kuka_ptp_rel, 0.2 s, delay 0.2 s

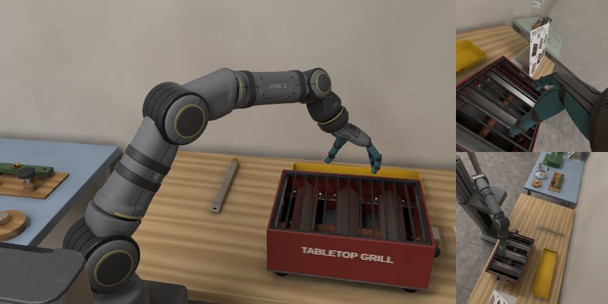R joints 41 32 1 70 -25 53 66, 464 -400 1086, 17 8 -98, -3 -100 -9, 81, tips 13 -10 103, 20 89 104, 6 90 105. Torso joints 584. Base. Camera -502 -377 1621, 85 23 -47, 23 -97 -4

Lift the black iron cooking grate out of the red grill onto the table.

PTP_REL {A1 -1.44, A2 2.63, A3 -0.58, A4 -2.68, A5 -1.41, A6 1.57, A7 0.15}
